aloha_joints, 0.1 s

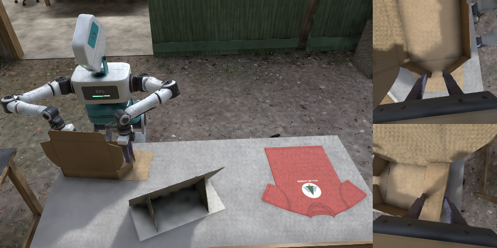R joints 100 45 -87 111 -82 81 72, 452 -121 868, 15 23 -96, -8 -97 -24, 60. L joints 116 37 -109 95 -74 83 -43, 499 184 870, 8 0 -100, -99 11 -8, 51. Torso joints 210. Base. Camera 1574 483 2045, -75 1 -66, 3 100 -2
[2.022, 0.650, -1.901, 1.654, -1.286, 1.452, -0.743, 0.40, 1.745, 0.787, -1.514, 1.941, -1.438, 1.418, 1.264, 0.47, 0.210, 0.000, 0.000, 0.000]

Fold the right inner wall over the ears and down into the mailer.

[2.013, 0.653, -1.903, 1.657, -1.285, 1.442, -0.743, 0.40, 1.758, 0.745, -1.530, 1.925, -1.448, 1.449, 1.287, 0.44, 0.210, 0.000, 0.000, 0.000]
